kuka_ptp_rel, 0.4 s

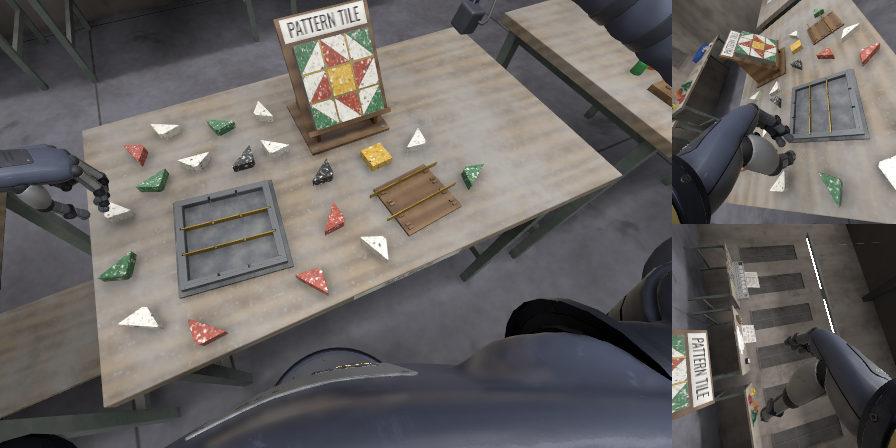R joints 73 64 -56 110 55 -29 -13, 649 -238 431, 87 -2 -50, 31 79 52, 96, tips 15 -12 123, 21 106 124, 4 106 125, -13 107 122, -28 104 102. L joints 72 79 -76 112 106 -56 -34, 460 301 189, 0 0 -100, -50 86 0, 12, tips 16 -34 124, 24 -60 126, 7 -60 125, -10 -40 66, -21 -39 60. Torso joints 777. Base. Camera 114 -15 610, 47 -12 -88, -24 -97 0

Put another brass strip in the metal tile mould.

R: PTP_REL {A1 13.02, A2 0.53, A3 -10.75, A4 -0.19, A5 8.68, A6 -20.26, A7 22.87}
L: PTP_REL {A1 -0.11, A2 0.01, A3 -0.06, A4 -0.08, A5 0.03, A6 0.12, A7 -0.15}
SET_torso({t1 0.8})
